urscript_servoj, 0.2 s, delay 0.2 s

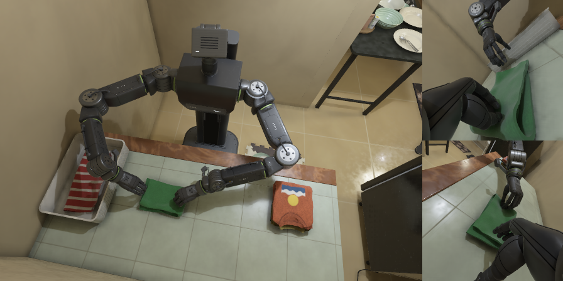R joints 95 55 -93 89 115 -73 -52, 525 -238 932, -2 -15 -99, 13 98 -15, 81, tips 13 -11 103, 18 89 104, 3 90 105, -11 90 102, -24 88 86. L joints 83 36 -99 103 54 -18 30, 539 -37 887, 22 -38 -90, -45 78 -44, 6, tips 13 -30 104, 18 -48 106, 3 -49 105, -10 -49 102, -24 -51 92. Torso joints 641. Base. Camera 760 122 1909, -46 -7 -89, -18 98 2
servoj([1.6499, 0.9630, -1.6176, 1.5557, 1.9985, -1.2709, -0.9027]) # right
rq_move(0) # right
set_thumb([0.013, -0.011, 0.103]) # right
set_index([0.018, 0.089, 0.104]) # right
set_middle([0.003, 0.090, 0.105]) # right
set_ring([-0.011, 0.090, 0.102]) # right
set_little([-0.024, 0.088, 0.086]) # right
servoj([1.4473, 0.6258, -1.7198, 1.8024, 0.9454, -0.3135, 0.5202]) # left
rq_move(236) # left
set_thumb([0.013, -0.030, 0.104]) # left
set_index([0.018, -0.048, 0.106]) # left
set_middle([0.003, -0.049, 0.105]) # left
set_ring([-0.010, -0.049, 0.102]) # left
set_little([-0.024, -0.051, 0.092]) # left
set_torso([0.641])
set_base([0.000, 0.000, 0.0000])

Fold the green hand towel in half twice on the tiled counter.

servoj([1.5935, 0.9789, -1.5774, 1.5784, 2.0674, -1.2101, -0.9638]) # right
set_thumb([0.013, -0.011, 0.104]) # right
set_ring([-0.011, 0.089, 0.102]) # right
set_little([-0.023, 0.087, 0.086]) # right
servoj([1.4753, 0.6647, -1.7595, 1.8141, 0.9925, -0.2757, 0.4823]) # left
rq_move(218) # left
set_thumb([0.013, -0.025, 0.105]) # left
set_middle([0.003, -0.049, 0.106]) # left
set_base([0.000, 0.000, -0.0001])
